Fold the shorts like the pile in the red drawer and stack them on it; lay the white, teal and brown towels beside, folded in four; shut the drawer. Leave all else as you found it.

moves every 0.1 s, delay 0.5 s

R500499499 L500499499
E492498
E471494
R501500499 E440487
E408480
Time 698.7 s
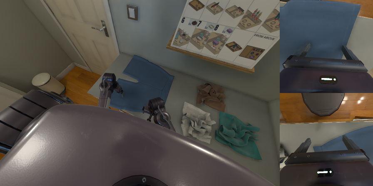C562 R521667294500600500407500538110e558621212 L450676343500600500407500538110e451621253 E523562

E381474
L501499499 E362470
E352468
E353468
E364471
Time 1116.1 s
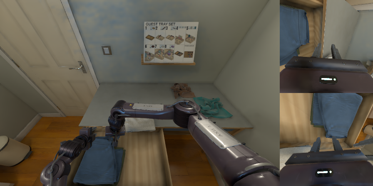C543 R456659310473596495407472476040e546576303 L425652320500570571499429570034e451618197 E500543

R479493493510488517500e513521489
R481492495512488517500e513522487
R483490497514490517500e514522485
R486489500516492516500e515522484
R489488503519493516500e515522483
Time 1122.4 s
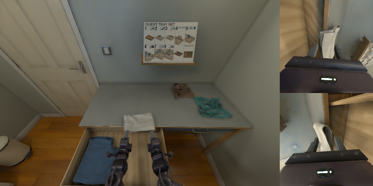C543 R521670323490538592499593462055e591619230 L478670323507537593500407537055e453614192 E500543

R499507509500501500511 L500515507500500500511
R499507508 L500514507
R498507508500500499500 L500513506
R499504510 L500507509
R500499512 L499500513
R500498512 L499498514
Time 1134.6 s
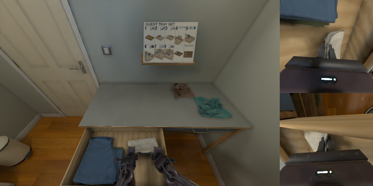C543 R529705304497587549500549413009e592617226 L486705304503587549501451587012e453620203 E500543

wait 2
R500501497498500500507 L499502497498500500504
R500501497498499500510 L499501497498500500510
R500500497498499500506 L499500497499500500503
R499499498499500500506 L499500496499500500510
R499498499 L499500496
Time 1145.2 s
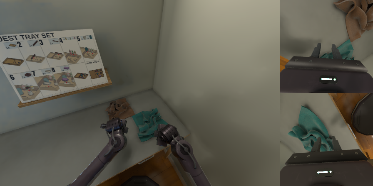C543 R529657315495594534481533407037e572624217 L472657323505595530522469593041e430625237 E500543

R487502499497513505500 L507501520498514504500
R488503496497514504500 L509503519498513503500
R488504496497514503500 L510503519498513503500
R488505496497514503500 L510503519498513503500
R488505496497515504500 L510504520498514503500
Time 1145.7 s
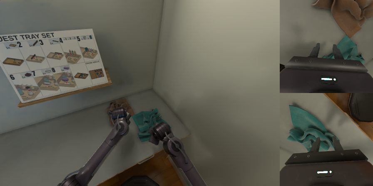C543 R521658316494595530456524413043e569625223 L474658335503598522550480584044e437625248 E500543

R488505496497515504500 L510504520499514503500
R487504497497514503500 L510503519499513502500
R488504496497514503500 L510503519498513502500
R488504496497515504500 L510503520498513503500
R488504497497514503500 L509503518498512503500
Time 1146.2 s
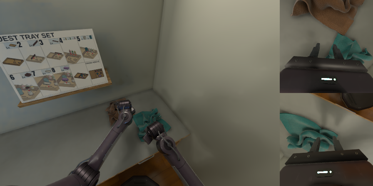C543 R514660315494597525433515427043e569626228 L479660347501599516572488569044e446622258 E500543

R492502498498508502500 L505501510499508501500
hold
R500499498
hold
L500499499
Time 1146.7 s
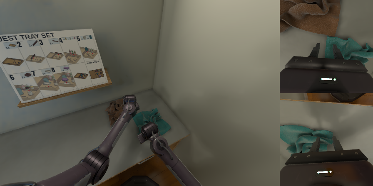C543 R508663313494598521414506449043e567626232 L485662358499599512588495548044e455617268 E500543

L500500500
R500504500500500499503 L501504500
R500511501498500498500 L502512500500500499500
R500516501497500497500 L502518501499501498500e504499501
R499517502497501497500 L503519501498501498500e504498503
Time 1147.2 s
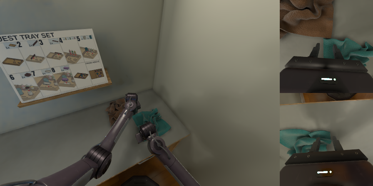C543 R506663313494598520411503455043e566626233 L486663361499599511591497541044e456615271 E500543

R498515502497501498500 L502516501e504497504
R498510502498500499500 L501511501499500499500e502497504
R499507502498500499500 L499508500e501497503
R499507502498500499500 L499507499500500499500
R498505502499500499500 L500505499
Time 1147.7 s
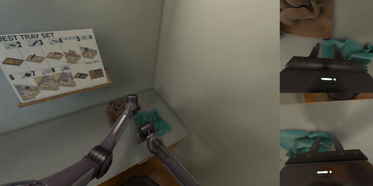C543 R506668313497598517411505455046e565626235 L487668362500600510591496541044e457615271 E500543

L500502499
R500500499
hold
hold
hold
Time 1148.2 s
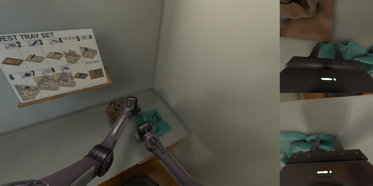C543 R505674315500599512411505455046e561627237 L487675362502600508591495541044e459614272 E500543

R500500500
R500501500 L500501499
R500501499 L500502499
R500501499
R500502499 L500501499499500500500
L500502499
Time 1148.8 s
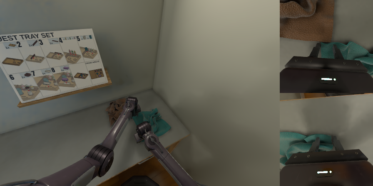C543 R505675315500599512411505455046e561627238 L487675362502600508591495541044e459614272 E500543

R500502499 L500502499
hold
hold
L500503499
hold
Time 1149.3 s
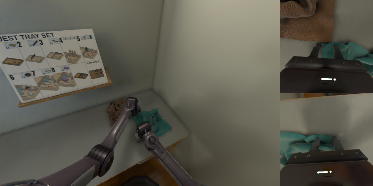C543 R505676316500599512411506455046e561627238 L487676363503600507591495541044e459614272 E500543

R500503500
hold
L500502499
R500502499500500500485 L500502499500500500490
L500503499500500500490
L500503499500500501490
hold
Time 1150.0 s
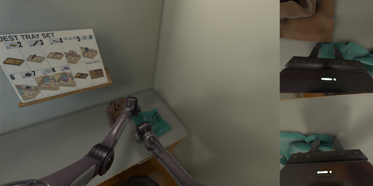C543 R505676316500599512411506455046e560627239 L487676363503600507591495541044e459613273 E500543

L499502499500500500500
R499502499499500500497 L498502498500500500490
L498503498
R499499499500500500500 L499499499500500500504
hold
hold
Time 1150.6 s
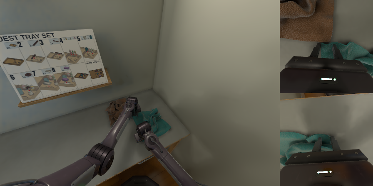C543 R505676316500599513411506455032e561627239 L488676363503600507591495541035e459613273 E500543

hold
hold
R500501499500500500490 L500500499500500500490
R500501499500500500490 L500500499500500500490
R500500499500500500490 L500500499500500500490
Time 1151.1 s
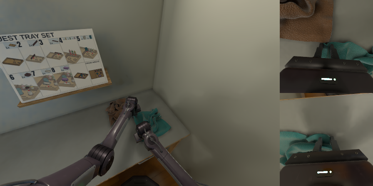C543 R505675316501599512411506455029e561627239 L488676363504600508591494541025e459614272 E500543

R500500499500500500490
R500500499500500500490
R500500499500500500490 L499500499500500500490
R500500499500500500490 L499500498500500500490
L500500498500500500490
R500500499500500500495
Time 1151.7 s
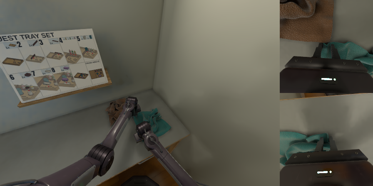C543 R505675316501599512411506455020e561627239 L488676363503600508591494541029e459614272 E500543

R500501500500500500495 L499500499500500501494
L499500499500500501495
L499500499500500500495
L499500499500500500495
hold
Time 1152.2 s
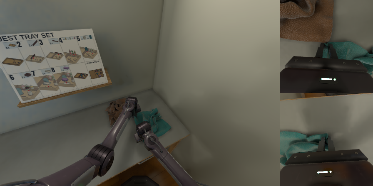C543 R505675316501599512411506455010e561627239 L488676363504600508591493541013e459614272 E500543

hold
R499500500501500500490
L500500499500500500490
R500501500
hold
